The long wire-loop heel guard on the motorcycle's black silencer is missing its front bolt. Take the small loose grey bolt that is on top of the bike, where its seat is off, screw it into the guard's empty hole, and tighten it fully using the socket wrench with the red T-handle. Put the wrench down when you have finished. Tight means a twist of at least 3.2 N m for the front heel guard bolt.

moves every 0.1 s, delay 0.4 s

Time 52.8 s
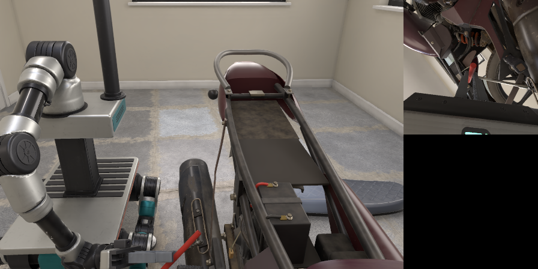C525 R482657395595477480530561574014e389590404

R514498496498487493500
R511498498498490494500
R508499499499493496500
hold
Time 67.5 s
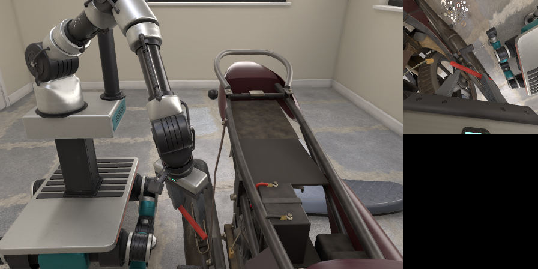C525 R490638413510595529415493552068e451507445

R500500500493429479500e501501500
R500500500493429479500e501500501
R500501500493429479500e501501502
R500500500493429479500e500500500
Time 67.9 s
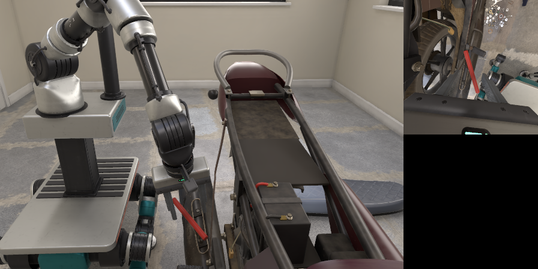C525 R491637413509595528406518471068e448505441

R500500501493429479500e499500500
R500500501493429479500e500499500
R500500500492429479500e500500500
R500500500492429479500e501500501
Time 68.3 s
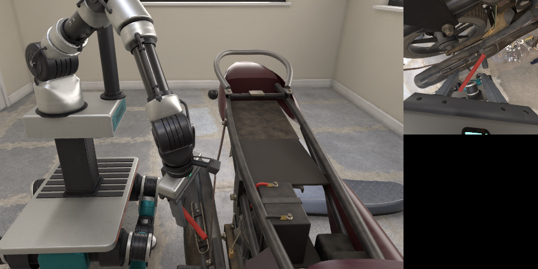C525 R490638413509595528464530412068e448505441

R500500500493429479500e498499499
R500500500493428479500
R500500500493432480500
R500500499495452486500
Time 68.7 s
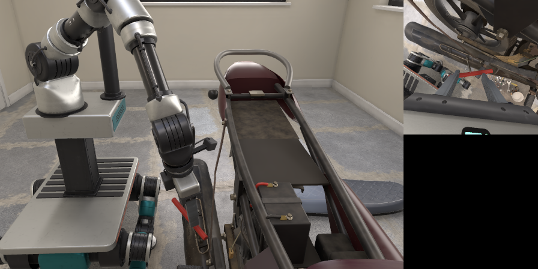C525 R490638413509595528548520415068e448505441

R500500500497474493500
hold
hold
hold
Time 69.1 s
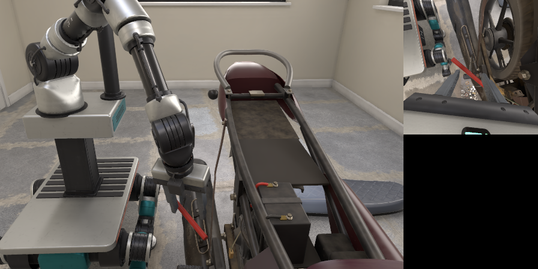C525 R490638413510596528598497478068e446505439

R499511502
R499522504
R499526506
R500522506500501500460
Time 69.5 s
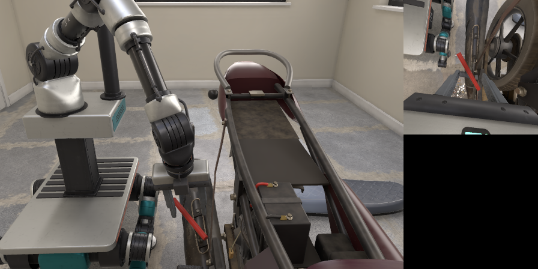C525 R490638413509596528600490501068e445505438

R501512503500501499460
R500506502500500500460
R500501500500500500460
R500500500500500500490
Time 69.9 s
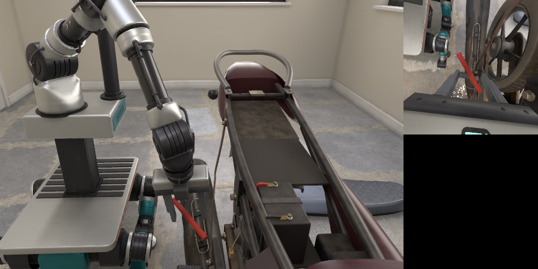C525 R490643414509596528600490501068e446508437

R500500500500500500493
R500500501500504501493
R503498505502522506486
R505495510505544513500
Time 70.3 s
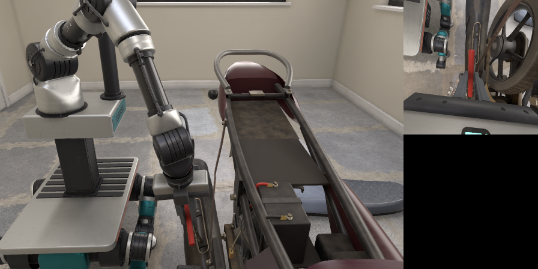C525 R490646415509596528600490501014e447509436

R508494514506561517500
R508494517507567519500
R508494518507569519500
R507495517508569520500
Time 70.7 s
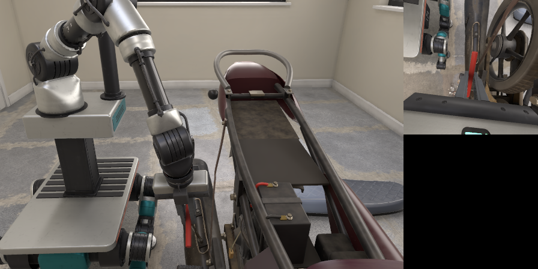C525 R490646415509596528600492494014e447509437

R505497513509569520500
R504499507508569519500
R502500502508569519500
R502501501507569519500
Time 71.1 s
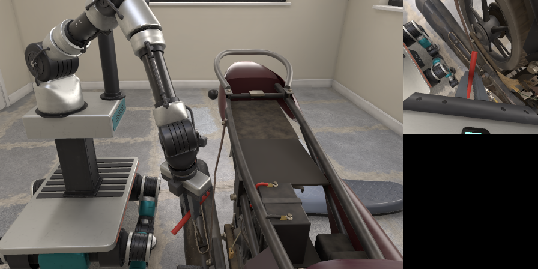C525 R493644420509596527569513429014e453508446

R501501500507569519500
R501501500506569520500
R500501500506569520500e512510518
R500502499506569520500
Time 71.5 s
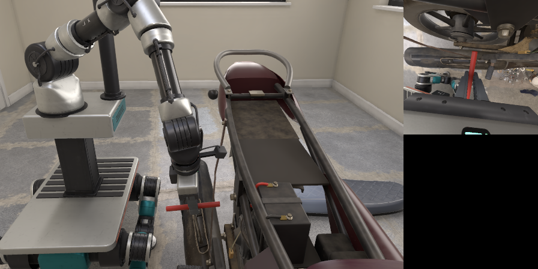C525 R494643423509596528493529405014e458509454

R500502499506569521500
R500502499507569521500
R500501500507569521500
R499501500507569521500
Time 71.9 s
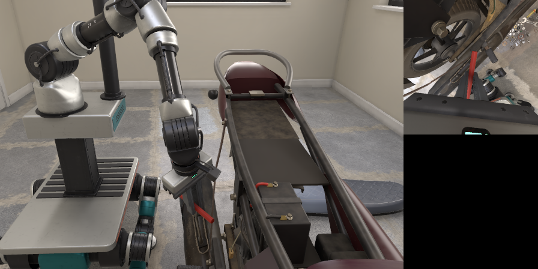C525 R494643423509595529421525444014e462512459

R499501500506569521500
R499502500507569521500e509513515
R498503497507569521500
R497504493507569521500
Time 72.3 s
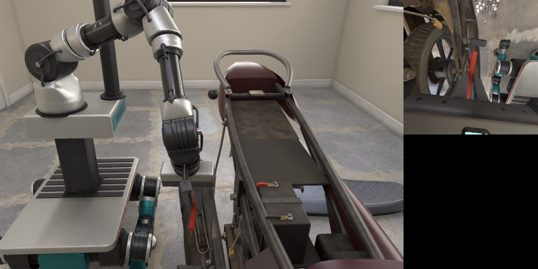C525 R494643423510595529402504521014e465516464

R496505490507569521500
R496505489507569521500
R496506488507569521500
R496506489507566520500e506518501
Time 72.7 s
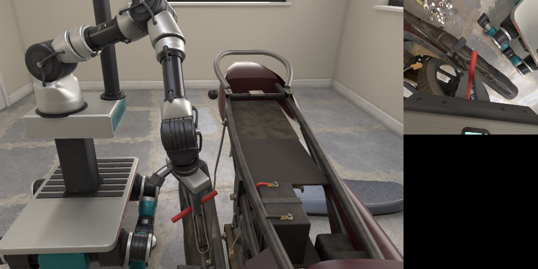C525 R494643423511595529450480584014e467520468

R496505491505552516500
R498503494503535511540
R499502497501518505540
R500501499500508502540
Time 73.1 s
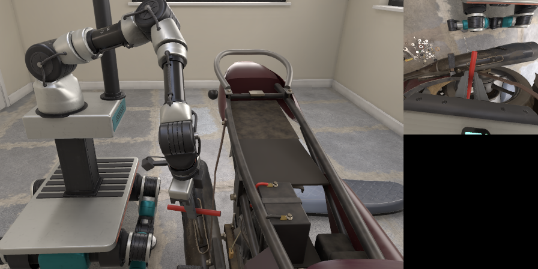C525 R493644420510595528531470590014e469524469

R500500500500502500520
hold
hold
R499498498
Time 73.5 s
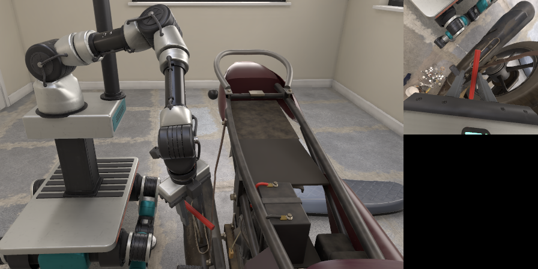C525 R492645418509595528574474562048e471528469

R497489492
R495479485500499500500
R495477485499495499500
R496482490498488497500
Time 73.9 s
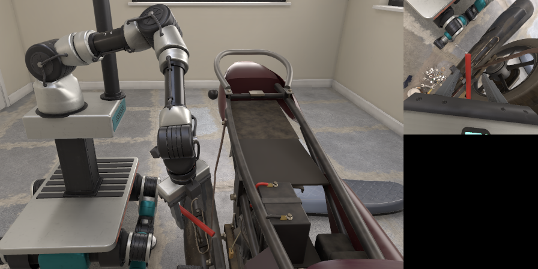C525 R492645418510595528575474561068e471528469

R498491496497469491500
R499496498495450485500
R500499499494436481500e495491493
R500500500493431480500
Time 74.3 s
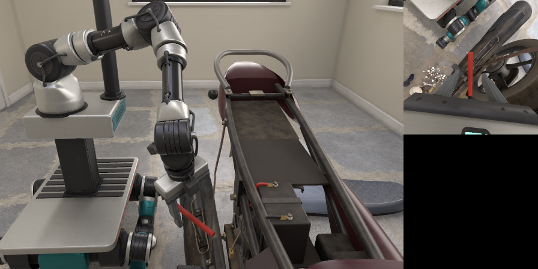C525 R491640414510596528574474562068e469525467

R500500500492429479500
R500500500492429479500
R500500501492429479500
R500500500493429479500
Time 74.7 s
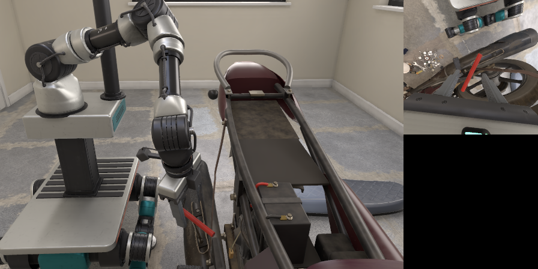C525 R490638413510595528533470590068e468522465

R500500500493429479500
R500500500493429479500
R500500500492429479500
R500500500492429479500e491490490
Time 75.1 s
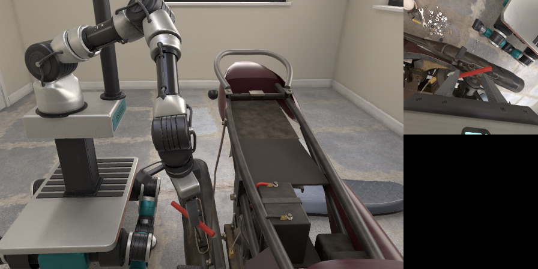C525 R491638413510595528450481584068e465518462

R500500500492429479500
R500500500492429479500
R500499500493429479500
R500500500493429479500
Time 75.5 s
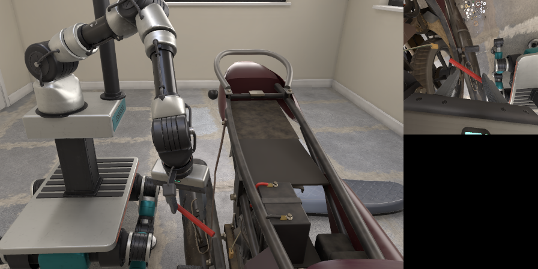C525 R490638413510595529402504519068e462514457

R500500500493429479500
R500500500493429479500
R500500500493429479500
R500499500493429479500
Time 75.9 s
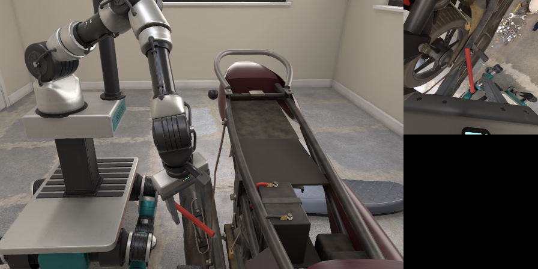C525 R490638413510595528424525440068e458511453

R500499499492429479500
R500500499492429479500
R500500500493429479500e488496487
R500500500493429479500e492498490
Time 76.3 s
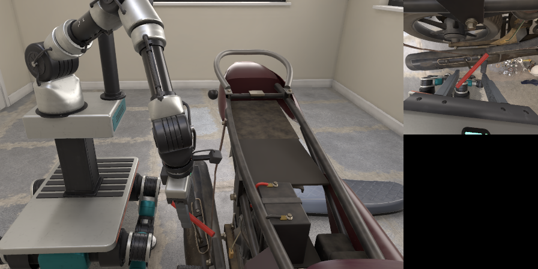C525 R490638413509595528500529404068e454508447

R500500500493429479500
R500500500493432480500
R500500500495452486500
R500500500497474493500
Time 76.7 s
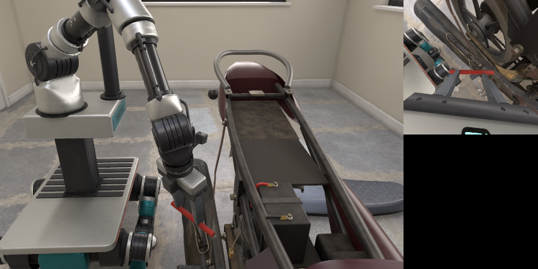C525 R490638413509596528576511436068e448505442

hold
R500500500
hold
hold
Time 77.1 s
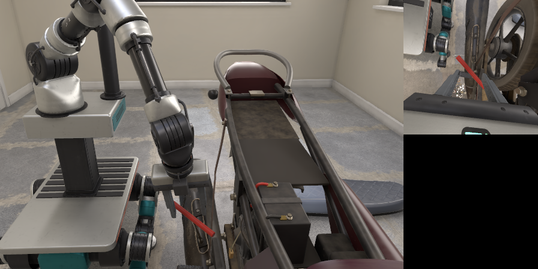C525 R490638413510596528599488508068e445505438

R504511502
R507522503
R507527505
R504522504500500500460
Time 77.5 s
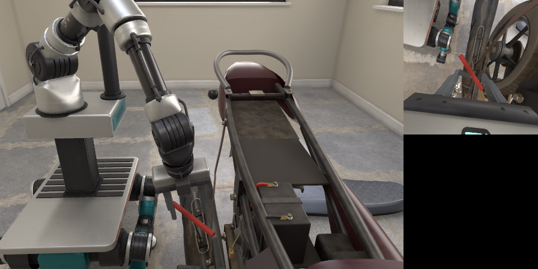C525 R490638413509596527598486515068e445504438

R501512503500500500460
R501506501500500499460
R500502500500500500465
hold
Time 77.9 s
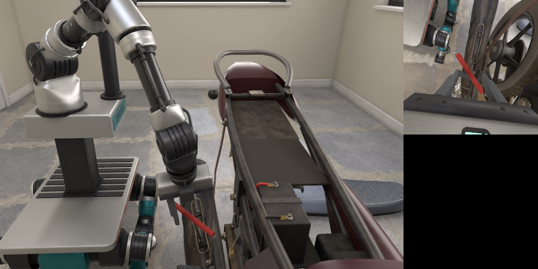C525 R492644414509596528598486515066e447508437

hold
R500500502501504501500
R501499506502523506500
R502496512505545513500
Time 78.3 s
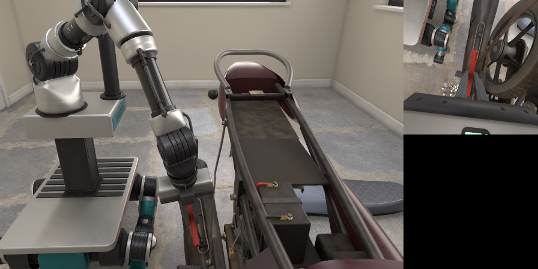C525 R493646414509596528598486515014e448510436

R504494516506563518500
R503494518508570520500
R504495519508571520500
R504496519509571520500
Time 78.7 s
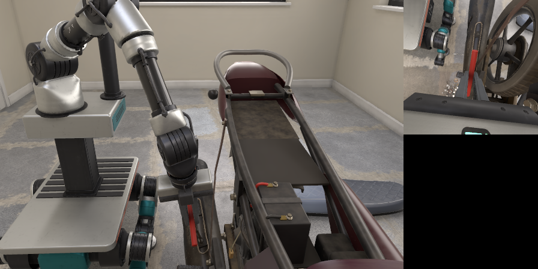C525 R492646415509596527599490502014e448510437

R504497515508571520500
R502499509508572520500
R501501504508572520500
R501501501508572520500
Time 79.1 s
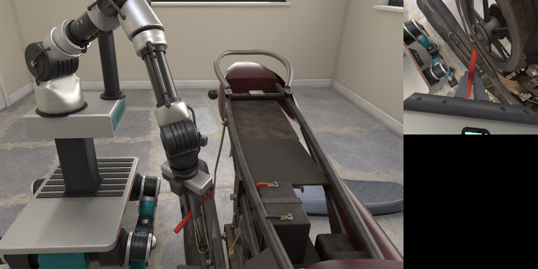C525 R493644420509596527571513431014e453508446

R502501501508572520500
R502501501507572521500e513511519
R502502501507572521500
R501502500507571521500
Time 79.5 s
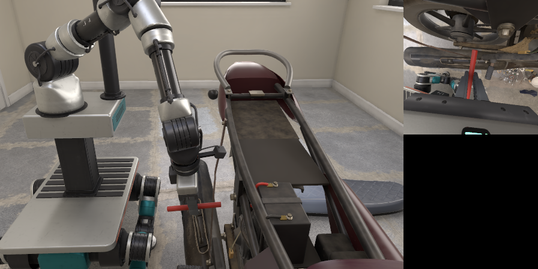C525 R493643423509596528493529405014e458509454

R501502500506571521500
R501502500506571521500
R501502500506572521500e511512518
R500502500507572521500
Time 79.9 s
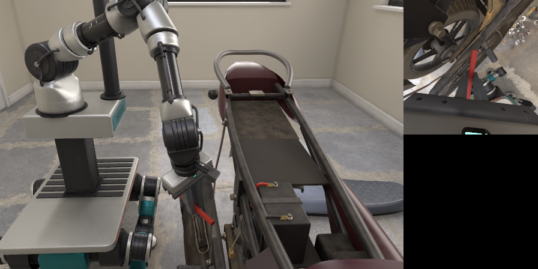C525 R494643423509595529419525446014e462513459

R500502500507572522500
R500502500507571522500
R499503497507571522500
R497504493507571522500
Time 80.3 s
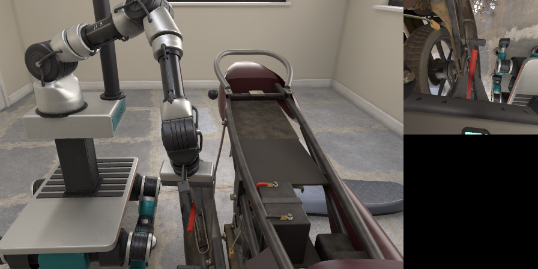C525 R494643423510595529403503525014e465516464

R496505490507571522500e508518506
R496506489507571522500
R496506489507571522500
R497506490507569520500
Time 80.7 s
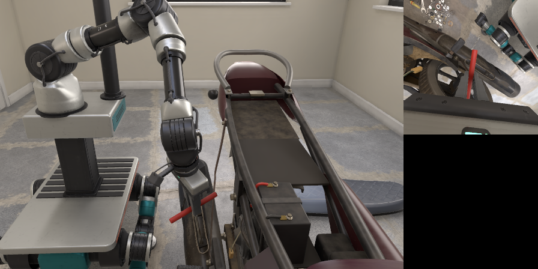C525 R494643423511595529455479587014e468520468

R498505493505554516500
R500503496503537510540
R501502499501519505540
R501501500500509501540
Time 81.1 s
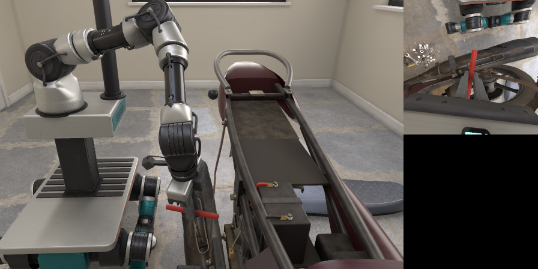C525 R492645419509595528539470587014e470525469

R500500500500503500530
hold
hold
R500498499
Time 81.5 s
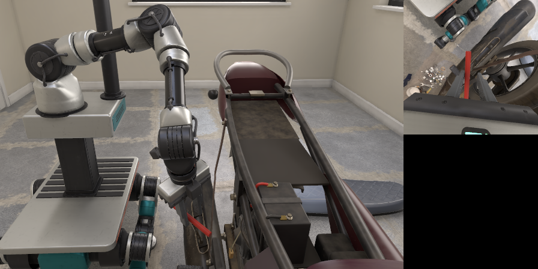C525 R492646418509596528574475562048e471528469

R498489492
R495479485500499500500
R495477485500495499500
R496482490499487497500e496492496
R498491496497469491500e497494497
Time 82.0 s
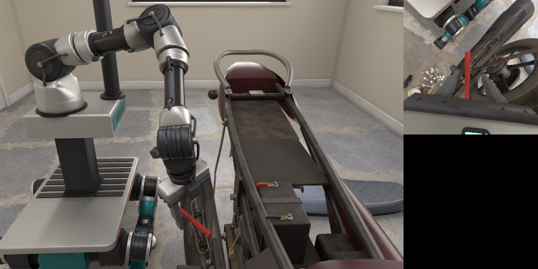C525 R492646418510596528575475561067e471528469

R499496499495450485500
R500498500493436481500
R500500500493430479500
R500500500492429479500
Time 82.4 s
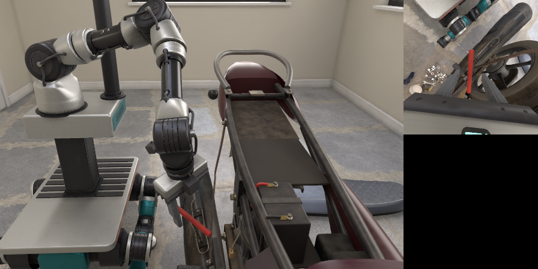C525 R491639413510596528571474565067e469525467

R500500500493429479500
R500500500492429479500e493489492
R500500500492429479500
R500500500492429479500
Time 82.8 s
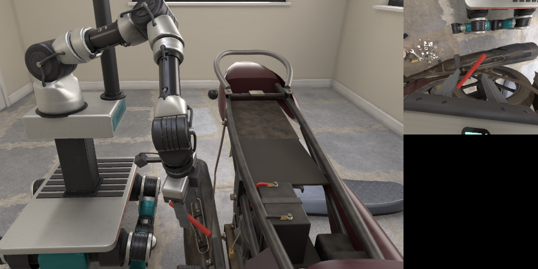C525 R490638413510595528512471595067e468522465

R500500500493429479500
R500499500493429479500
R500500500492429479500
R501499500492429479500
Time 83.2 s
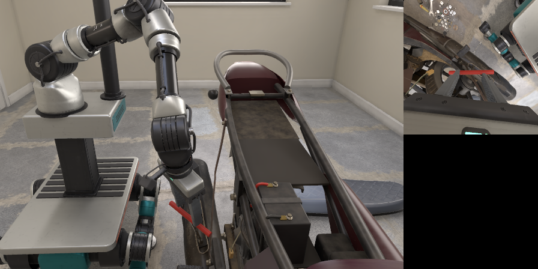C525 R490638413510595528432486572067e465518461

R500500500492429479500e490491489
R500500500493429479500
R500500500493429479500
R500500500493429479500
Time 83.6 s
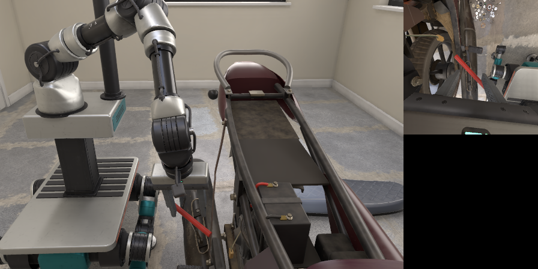C525 R490638413510595529401511498067e461514457

R500499500492429479500
R500500500492429479500
R500500500493429479500
R500500500493429479500
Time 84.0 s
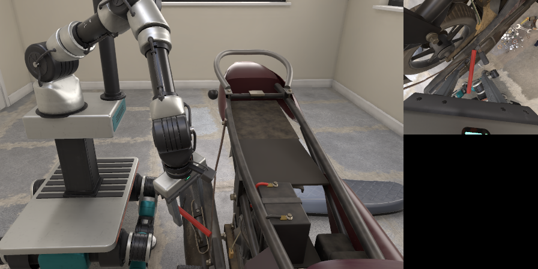C525 R490638413509595529440528425067e458511452

R500500500493429479500
R500500500493429479500
R500500500493429479500
R500500500493429479500
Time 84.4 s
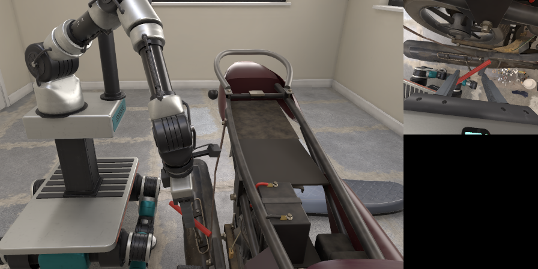C525 R490638413509596528522525406067e453507447

R500499499493433480500
R500499500495452486500
hold
hold
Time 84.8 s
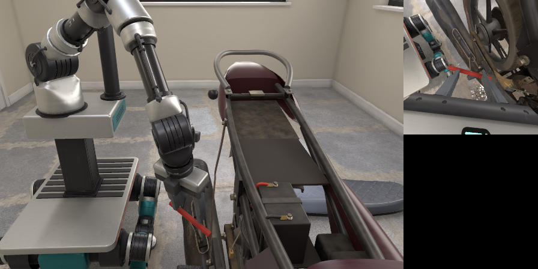C525 R490638413509595528589505454067e447505440

hold
R500500500500500500500
hold
hold
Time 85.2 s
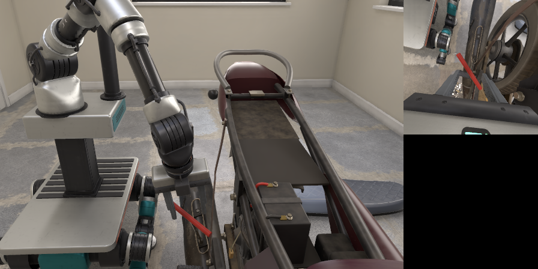C525 R490638413510596528598486514067e443505436

R501512502
R501523505
R501527506
R501522506500500500460
R501512503500500500460
R501506502500500500460
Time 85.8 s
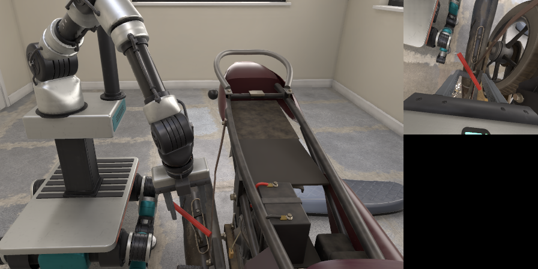C525 R490638413510596528598486515067e443505436

R501501500499500500464
hold
hold
R500500501501504501500
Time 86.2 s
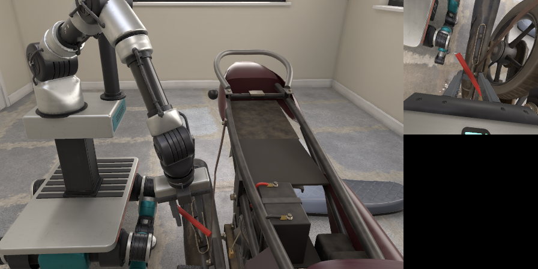C525 R491646415509595528598486515036e445510434

R502498505503523506500
R504496510505545513500
R507494515506562517500
R507494517507568519500
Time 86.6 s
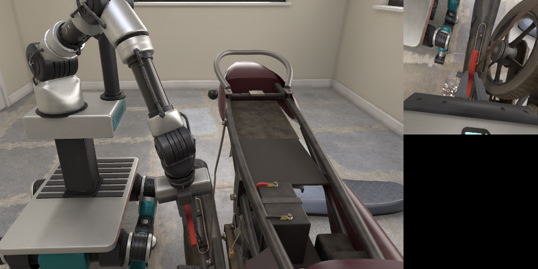C525 R491646415509596528598486515014e446510434

R506495517507570520500
R506495517508570520500
R505497513508571520500
R503499507508571520500
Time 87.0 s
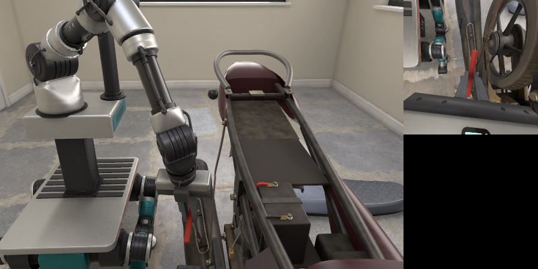C525 R492645418509596528597498475014e449509439

R502501503508571520500
R501501501508571520500
R501501500507570520500e514510519
R501502500507570520500
